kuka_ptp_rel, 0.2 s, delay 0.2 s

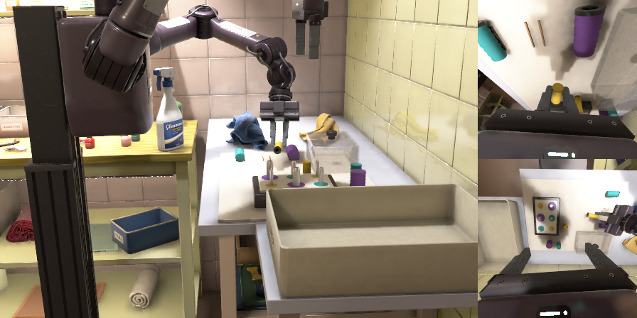R joints 151 7 -136 79 -77 64 143, 510 -108 349, 0 0 -100, 0 100 0, 110. L joints 107 41 -117 99 -50 32 47, 485 89 76, -13 -48 -87, 96 -29 2, 21. Torso joints 667. Base. Camera 185 -1326 457, 12 95 -28, 99 -13 -2

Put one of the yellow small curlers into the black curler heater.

R: PTP_REL {A1 0.04, A2 -0.13, A3 -0.14, A4 -0.16, A5 -0.04, A6 0.17, A7 -0.16}
L: PTP_REL {A1 4.69, A2 -0.15, A3 0.84, A4 3.21, A5 -0.50, A6 -0.85, A7 -2.65}
L: GRIP(13.5)
